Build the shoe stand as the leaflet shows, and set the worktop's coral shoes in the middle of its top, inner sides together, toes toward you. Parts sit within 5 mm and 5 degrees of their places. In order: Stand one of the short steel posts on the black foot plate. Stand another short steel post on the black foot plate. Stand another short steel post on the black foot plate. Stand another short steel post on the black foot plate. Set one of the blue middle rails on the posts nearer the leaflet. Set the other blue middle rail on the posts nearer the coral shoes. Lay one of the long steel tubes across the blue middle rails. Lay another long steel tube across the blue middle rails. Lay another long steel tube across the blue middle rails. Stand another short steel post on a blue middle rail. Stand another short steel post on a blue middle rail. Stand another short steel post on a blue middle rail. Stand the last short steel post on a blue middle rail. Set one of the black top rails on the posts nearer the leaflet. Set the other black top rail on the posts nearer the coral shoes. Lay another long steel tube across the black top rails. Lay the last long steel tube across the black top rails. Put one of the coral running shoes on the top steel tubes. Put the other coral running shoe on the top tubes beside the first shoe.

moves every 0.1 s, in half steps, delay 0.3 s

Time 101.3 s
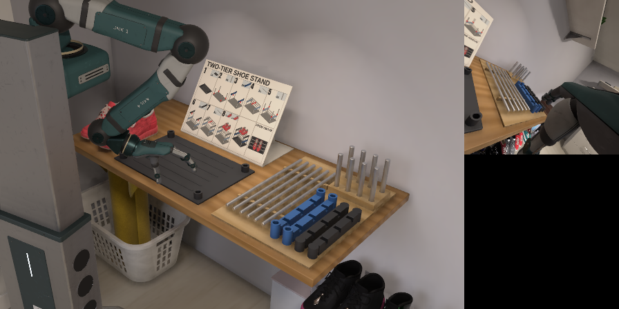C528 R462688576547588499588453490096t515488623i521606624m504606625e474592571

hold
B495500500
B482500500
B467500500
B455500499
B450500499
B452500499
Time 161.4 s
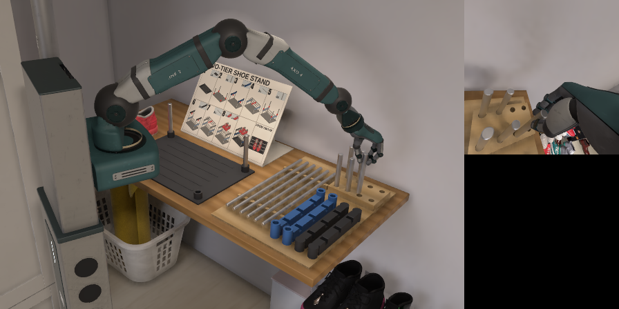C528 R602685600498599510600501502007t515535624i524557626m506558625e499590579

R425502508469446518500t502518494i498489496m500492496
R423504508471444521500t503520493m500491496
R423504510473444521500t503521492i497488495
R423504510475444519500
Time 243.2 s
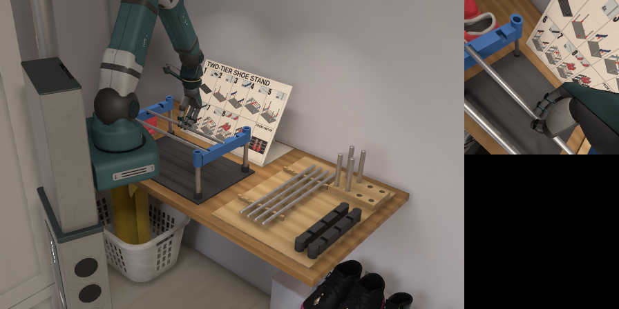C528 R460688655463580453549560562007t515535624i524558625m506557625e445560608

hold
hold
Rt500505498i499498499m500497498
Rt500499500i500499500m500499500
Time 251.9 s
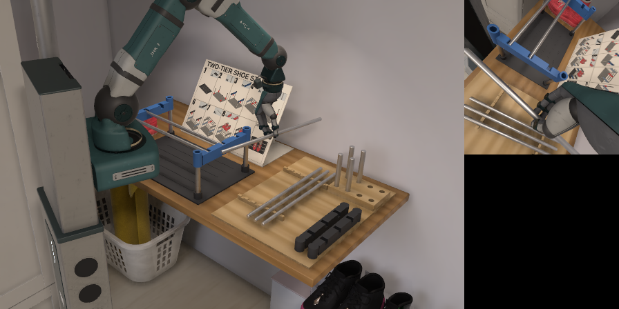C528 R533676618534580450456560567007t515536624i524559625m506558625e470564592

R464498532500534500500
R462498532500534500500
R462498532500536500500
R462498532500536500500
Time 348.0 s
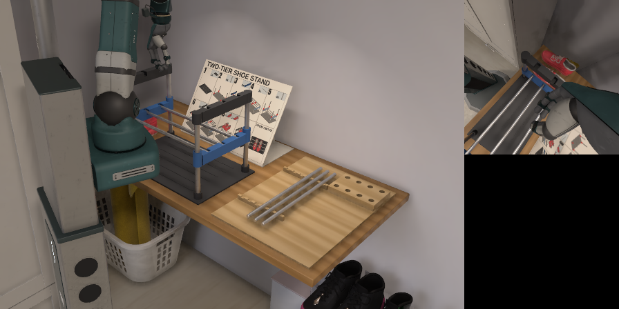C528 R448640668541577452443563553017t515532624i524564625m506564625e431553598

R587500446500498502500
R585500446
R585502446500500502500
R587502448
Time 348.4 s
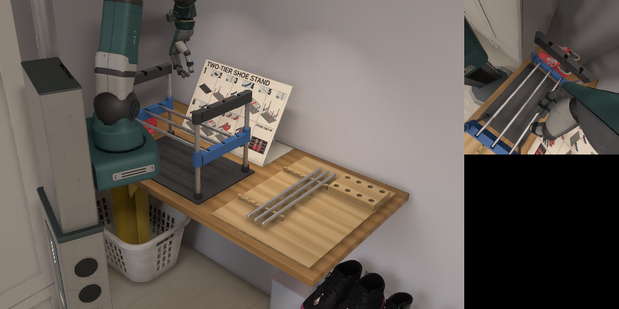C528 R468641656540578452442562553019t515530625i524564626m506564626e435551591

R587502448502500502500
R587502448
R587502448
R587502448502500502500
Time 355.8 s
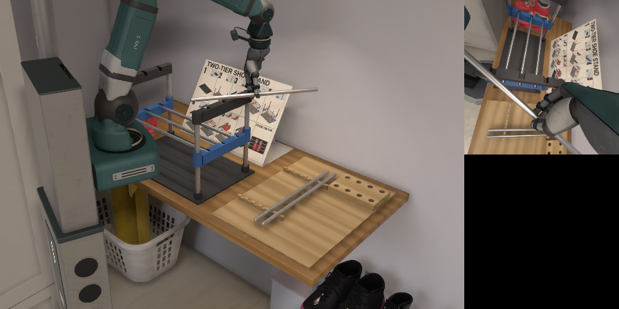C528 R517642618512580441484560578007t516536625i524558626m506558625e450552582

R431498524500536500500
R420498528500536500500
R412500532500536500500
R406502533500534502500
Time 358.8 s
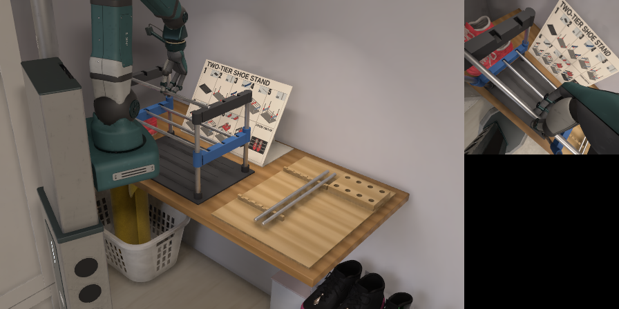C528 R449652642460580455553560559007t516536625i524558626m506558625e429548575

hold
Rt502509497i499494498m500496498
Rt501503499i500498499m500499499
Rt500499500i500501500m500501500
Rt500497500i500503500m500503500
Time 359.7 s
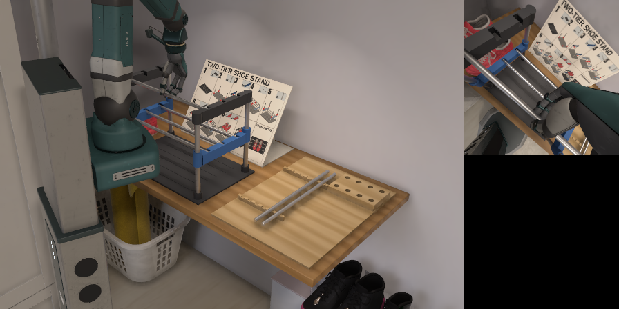C528 R449654642460580455553560559012t516533625i525560626m507560625e430548575

R502498500
R506484506i500499500
R512468509
R522452503
R534446492
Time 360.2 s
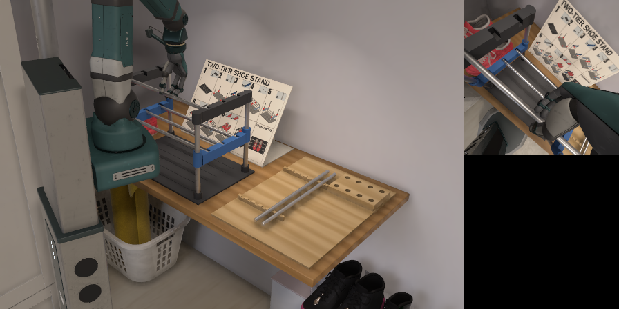C528 R449653642460580455553560559020t515529625i524565626m507564625e430548575

R561462475
R588486462
R600500459
R600502459
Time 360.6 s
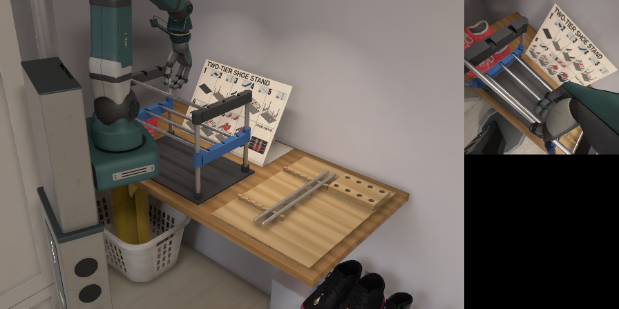C528 R454644642460580455553560560019t515530625i524564626m507564625e429548573

R600500457
R600502457
R602502457
R602502459
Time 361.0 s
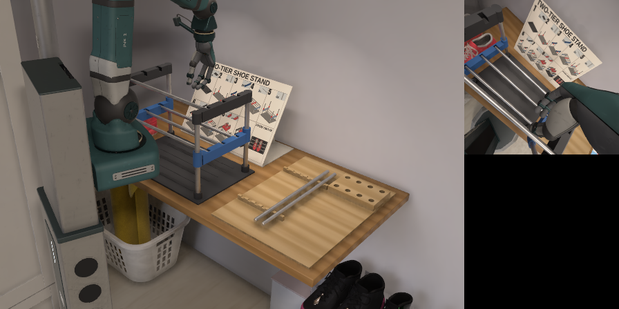C528 R474642634460580455554560559019t515530625i524564626m507564625e432548574

R600502457
R600502457
R600510459500492500500
R596520463500482500500
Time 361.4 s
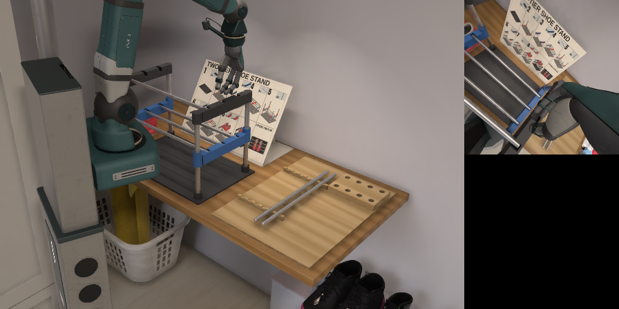C528 R496642625459580455553560559019t515530625i524564626m507564625e440549578

R578536470500468498500
R557550477502456498500
R543558486500448498500
R535560490500446500500
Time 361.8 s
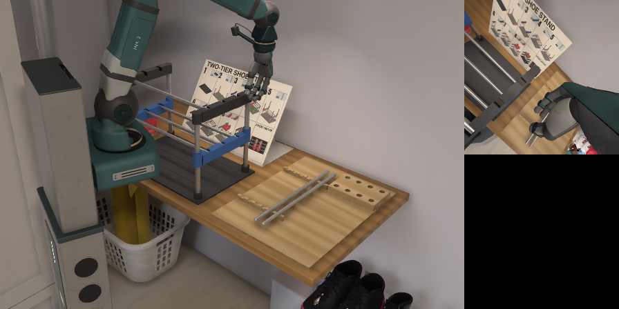C528 R518644616462579453549561562019t515530625i524564626m507564625e453553581

R531560490500448500500
R529558489500448498500
R527556489500448498500
R529556487500448498500
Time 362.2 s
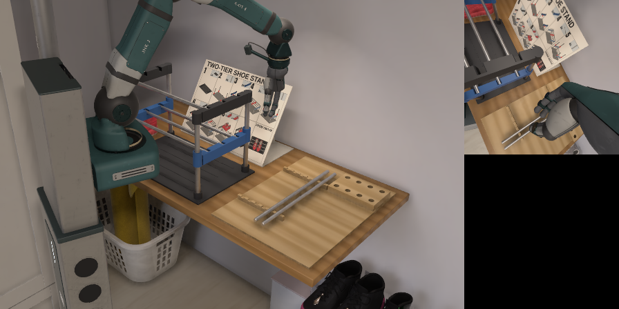C528 R529656612481580442524561576019t515530625i524564626m507564625e463558585

R529558487500448500500
R529558487500448500500
R529558487500448498500
R529558485500446498500
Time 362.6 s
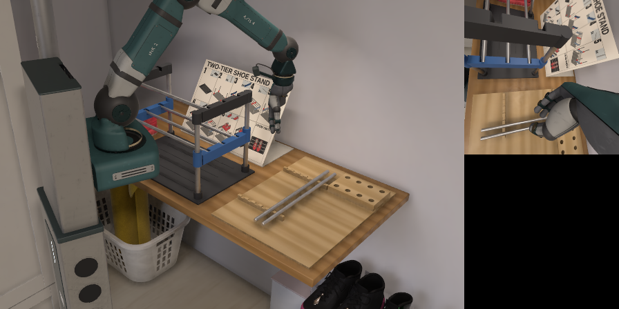C528 R536669609505580440493560580019t515530625i524564626m507564625e470563587

R529558485500446500500
R529558485500450500500
R525570487500458500500
R518578491500468498500
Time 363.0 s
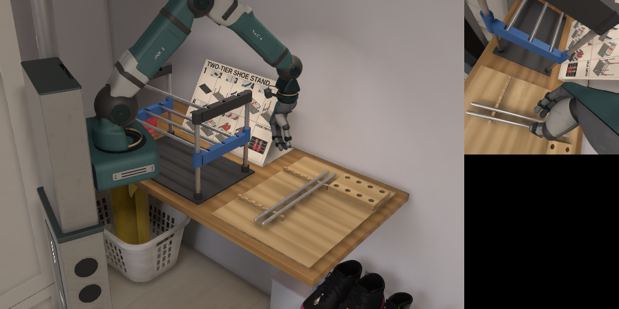C528 R544682606528580447463560571019t515530625i524564626m507564625e478568589

R510578495500480498500
R502570498
R500554500500498500500
R500540500
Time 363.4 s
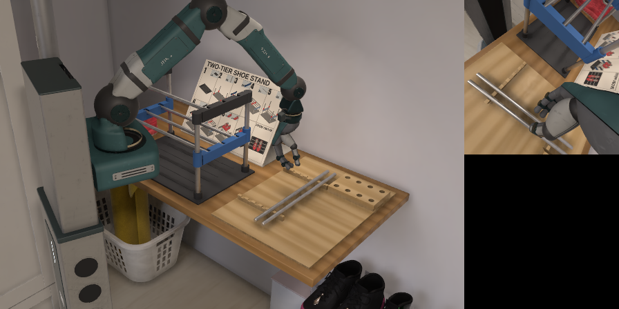C528 R550697604543580458442560555019t515530625i524564626m507564625e486577590

R500522500
hold
hold
hold
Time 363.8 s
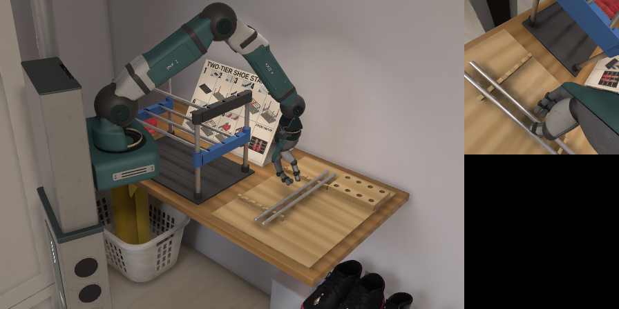C528 R550710604545580460440560553019t515530625i524564626m507564625e492584592

hold
R500514500
R500530500
R502536498
R504534494
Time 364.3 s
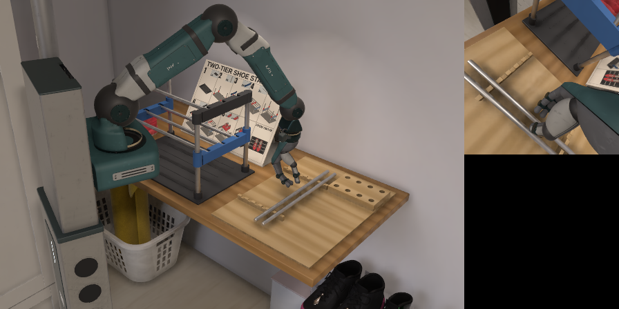C528 R550710604545580460440560553019t515530625i524564626m507564625e492584592

R509528490
R511522491
R506512494
hold
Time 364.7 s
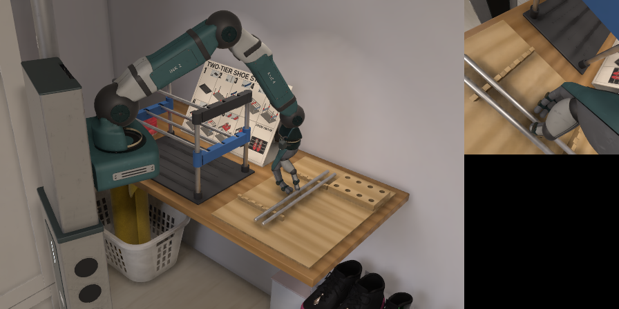C528 R551717603545580460440560553019t515530625i524564626m507564625e495589593

R500502500m500501501
hold
Rt500506500i500494500m500497501
Rm500496501
Rt500506499i500493499m500495500
Rt500506500i500493500m500494500
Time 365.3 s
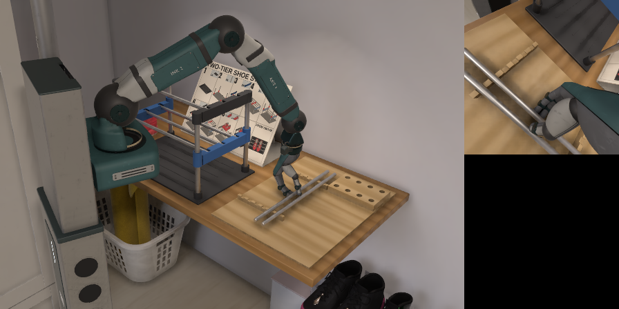C528 R552720602545580460440560553019t515530625i524564626m507563625e497591592

Rt500501499i500498499m500499499
Rt501506498i499496498m500498498
Rt501511496i498495497m499496497
Rt502513496i499494498m499495498
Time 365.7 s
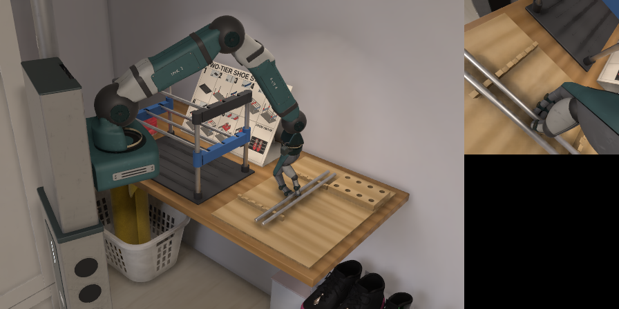C528 R552720602545580460440560553009t515535625i524558626m507559626e497592592

R500498500
R500484500
R500466500i498493498
R498444500
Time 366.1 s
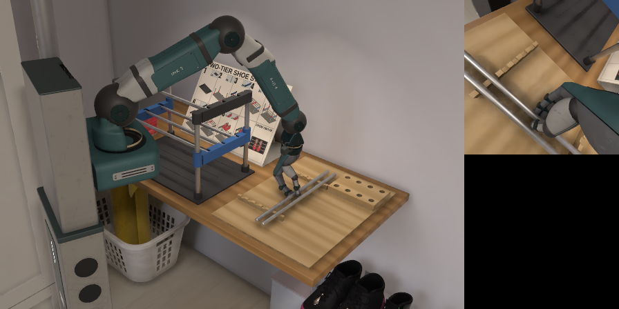C528 R552720602545580460440560553007t515536624i524558626m506558625e497592592

R500428500
R500412500
R500404500
R500400500
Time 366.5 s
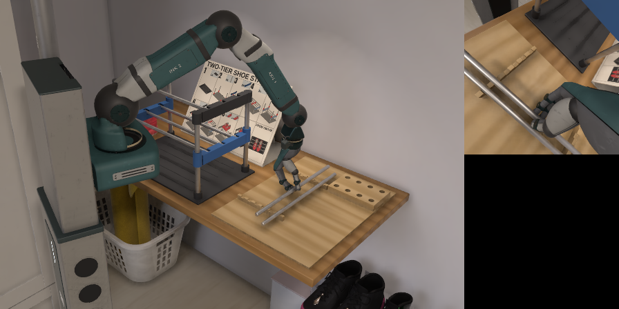C528 R552713602545580460440560553007t515536624i524558626m506558625e494587591

R500400500
R500400500
R502400500
R502400500
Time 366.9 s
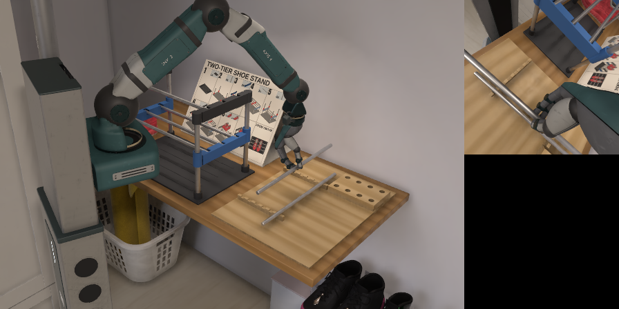C528 R552693602545580460440560553007t515536624i524558626m506558625e485575588

R500400500
R498400502500502500500
R494402506500506500500
R479410513500516500500
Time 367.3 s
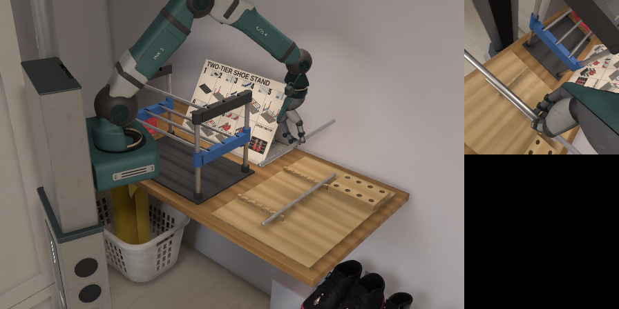C528 R552671602545580460440560553007t515536624i524558626m506558625e476566585

R465424522500526500500
R455452528500532502500
R450478531500534502500
R450494533500536500500t501511496i499493497
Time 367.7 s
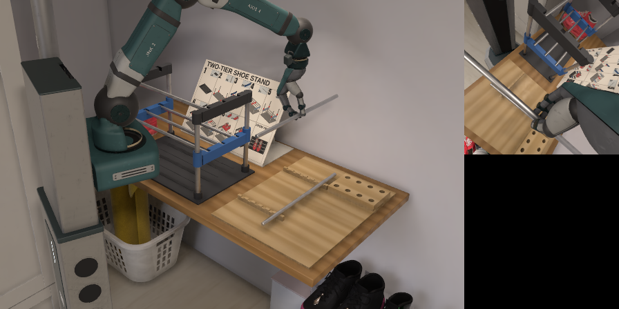C528 R550650604543580458444560556007t515536624i524558626m506558625e468560583

R450496531500536500500
R450498531500536500500
R450498531500536500500
R450498531500536502500
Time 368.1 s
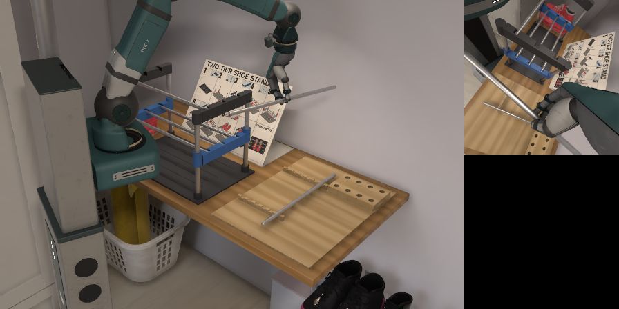C528 R539643610531580448459560569007t515536624i524558626m506558625e461556583

R450498529500536502500
R450498529500536500500
R448498531500536500500
R444498533500536500500
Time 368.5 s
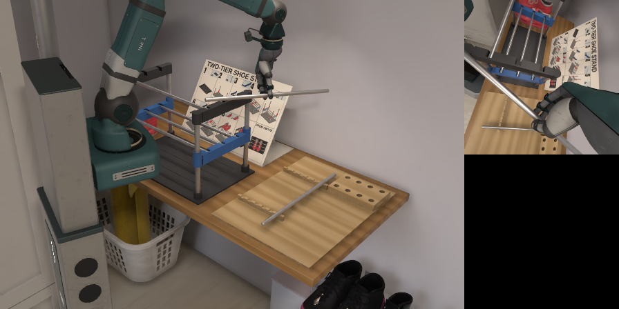C528 R527642617516580442480560577007t514536624i524557625m506558625e455554584

R438498537500536500500
R430500542500536500500
R422500546500536500500
R415500548500534500500
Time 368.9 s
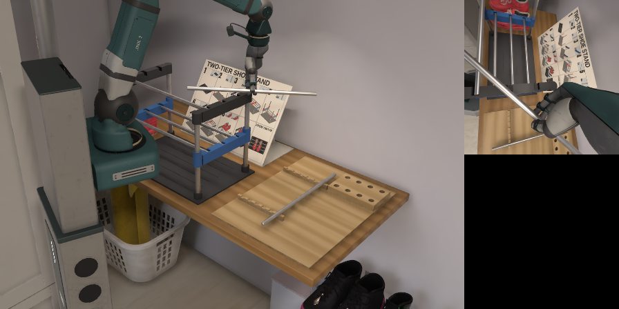C528 R515642624499580440501560580007t514536624i524557625m506558625e450553584

R411500550500532500500
R409502551500532500500
R411502552500532500500
R409502551500532500500
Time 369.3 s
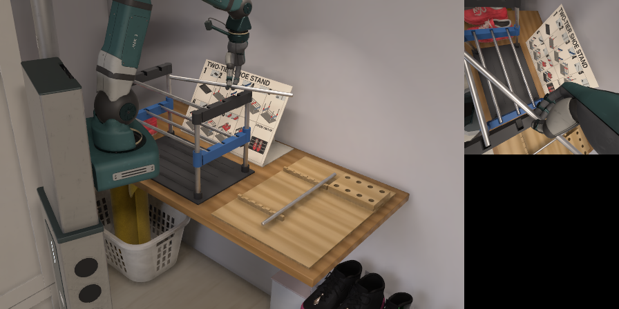C528 R497642634483580442522560577007t514536624i524557625m506558625e443551583

R411500550500532500500
R418502546500530500500
R430506540500526500500
R453516528500518500500
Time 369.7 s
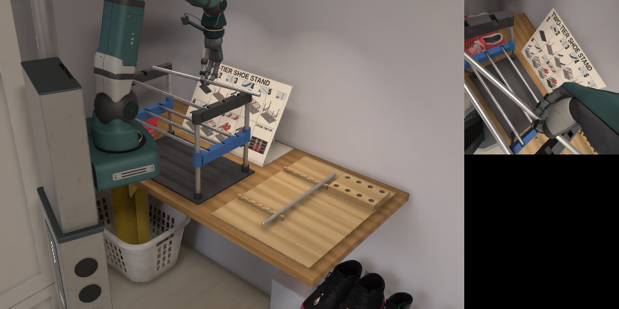C528 R477642645470580448540560569007t514536624i524557625m506558625e437550583

R475524515500508500500
R492516506500504500500
R498504502
hold
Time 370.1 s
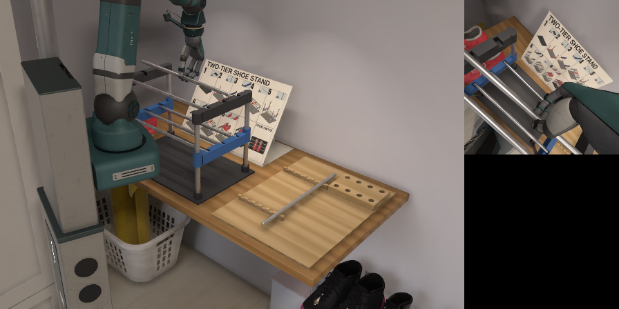C528 R461644654461580454552560561007t514536624i524557625m506558625e434550584

hold
hold
R500504500
R500508500500502500500
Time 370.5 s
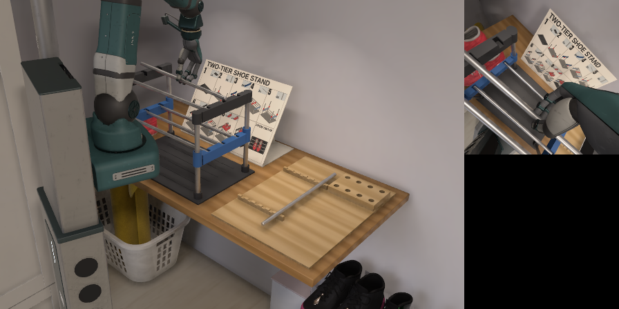C528 R460646655460580455553560560007t514536624i524557625m506558625e435550585

R500512500
R500512500
R500514500
R500516500
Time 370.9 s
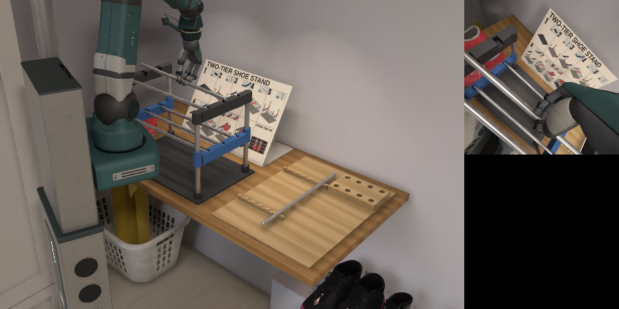C528 R460647655460580455553560559007t514536624i524557625m506558625e435550586

R500516500
R500514500
R500512500
R500510500
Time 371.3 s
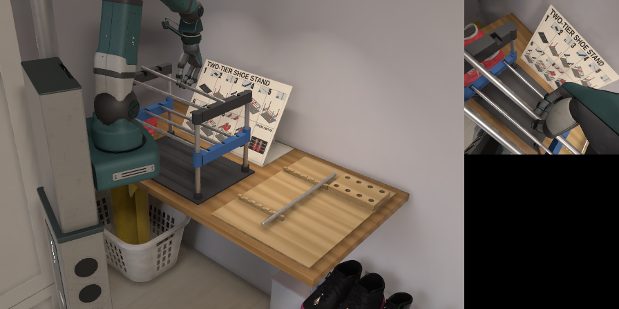C528 R460650655460580455554560559007t514536624i524557625m506558625e435550587

hold
hold
hold
Rt501505499i499496499m500497499
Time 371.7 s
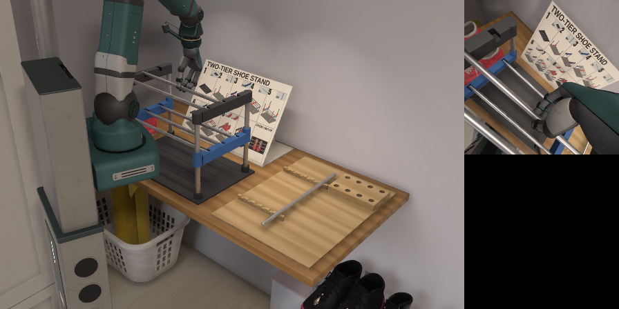C528 R460653655460580455554560559007t515536624i524557625m506558625e436551589

Rt500499500i500499500m500499500
Rt500498500i500502500m500502500
Rt500496500i500504500m500504500
Ri500504500m500505500
Ri500504500
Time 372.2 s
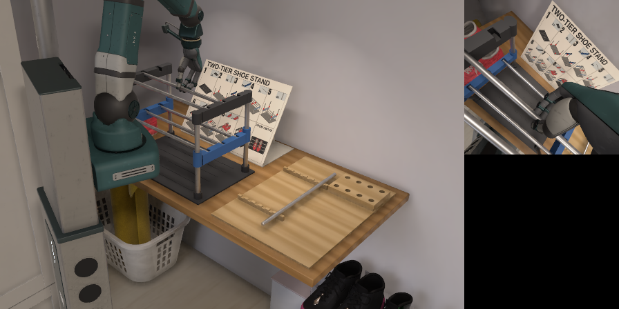C528 R460653655460580455554560559008t515535624i524558626m506558625e436551589

hold
hold
R504492502t501499500
R508478508
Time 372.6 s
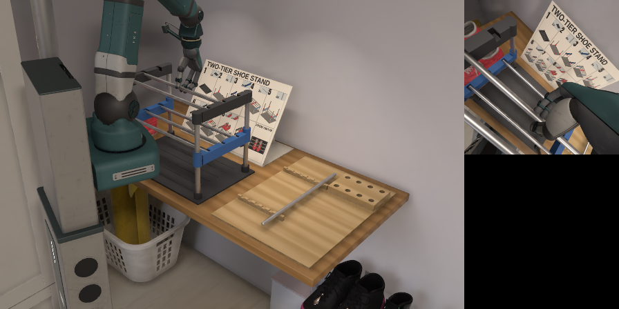C528 R460653655460580455554560559017t514531624i524562626m506563625e436551589

R516460507
R524446495
R541452476
R568474455
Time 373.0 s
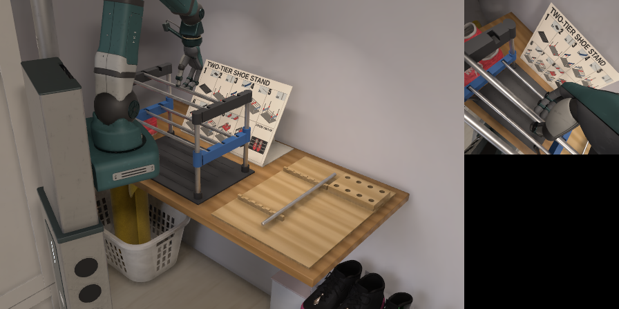C528 R461651656460580455554560559018t515531624i524564626m506564625e436551588

R587494446
R591500443
R591500443
R591500443
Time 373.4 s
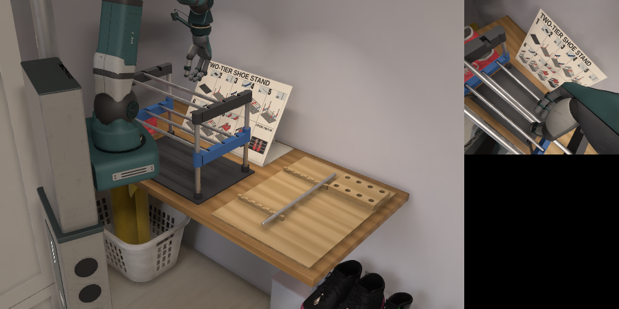C528 R470642651460580456554560559018t515530624i524564626m506564625e436550584

R591502443
R591502443
R591500443
R591502443500498500500
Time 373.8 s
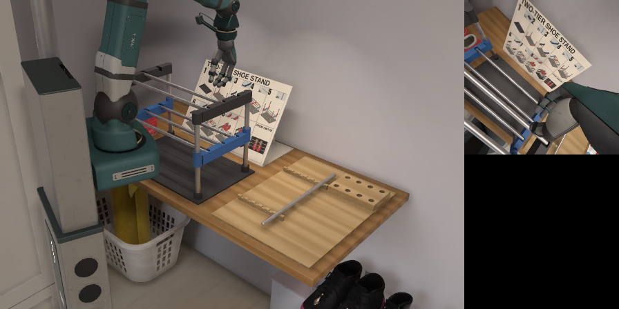C528 R490642639459580456554560559018t515530624i524564626m506564625e441550583

R591508445500492500500
R589518444500484500500
R579532452500472498500
R560546465500458498500
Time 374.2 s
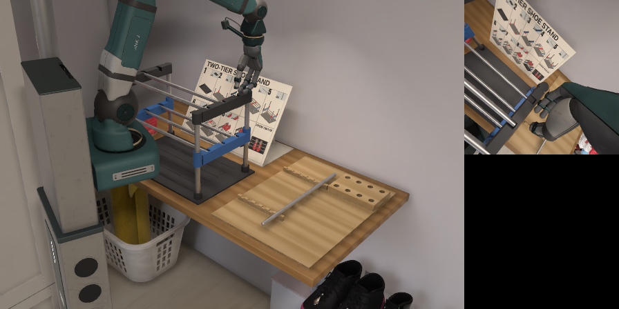C528 R510642626459580455553560559018t515530624i524564626m506564625e450552583

R545556474500450500500
R537558480500448500500
R533558480500448498500
R531556482502448498500
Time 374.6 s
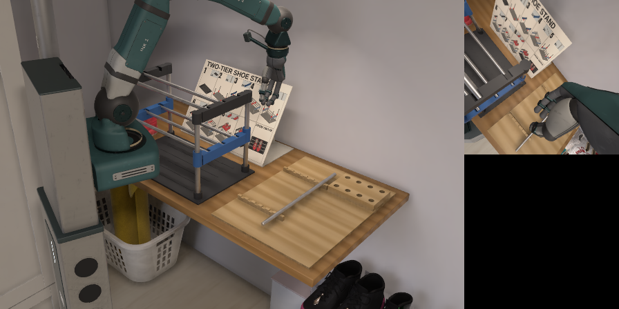C528 R527649616469580448540560569018t515530624i524564626m506564625e461557584

R531556482500448498500
R531558480500448500500
R531558478500450500500
R531556478500450500500
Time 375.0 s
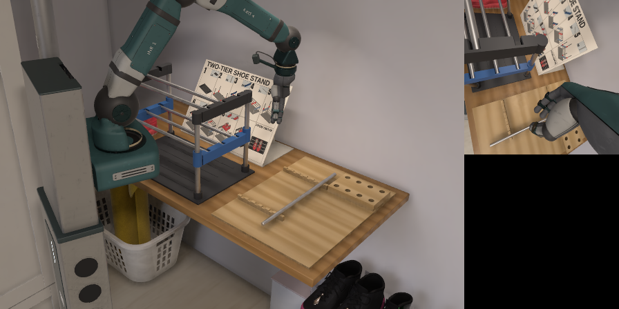C528 R536661611492580440511560579018t515530624i524564626m506564625e469561586

R531556478500448498500
R531556480500448498500
R531556478500448500500
R533558476500448500500
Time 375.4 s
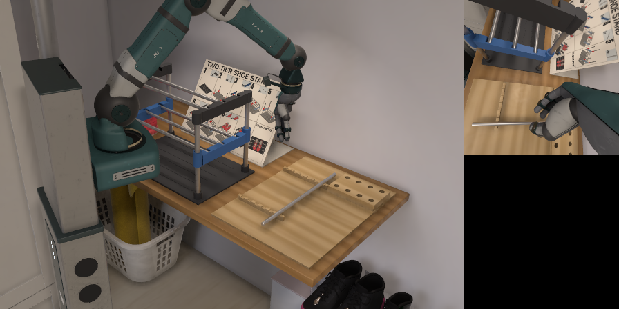C528 R543674606514580442480560577018t515530624i524564626m506564625e476567587

R529566479500454500500
R523574485500464498500
R515578489500476498500
R506574494500488500500
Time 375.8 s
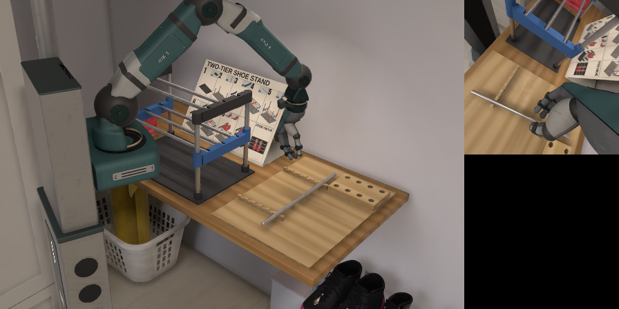C528 R551687601536580452452560564018t515530624i524564626m506564625e484573587

R502560498500496500500
R500548500
R500530500
R498512500
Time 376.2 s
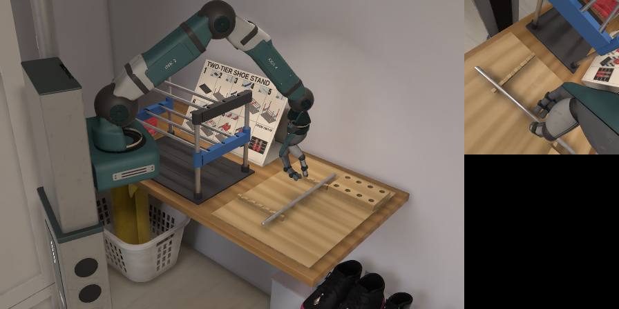C528 R555703599545580460440560553018t515530624i524564626m506564625e492582588

hold
hold
hold
hold
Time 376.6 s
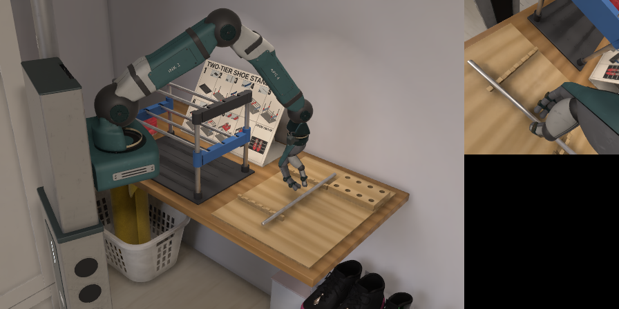C528 R555710599545580460440560553018t515530624i524564626m506564625e494586589

R500516500
R500530500
R502536498
R504534494
R507528490
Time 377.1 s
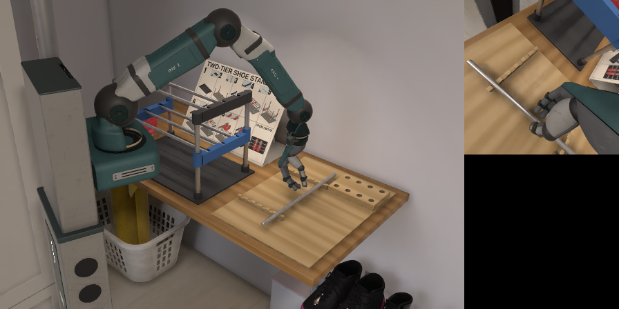C528 R555711599545580460440560553018t515530624i524564626m506564625e495587589

R511522491
R506512494
hold
hold
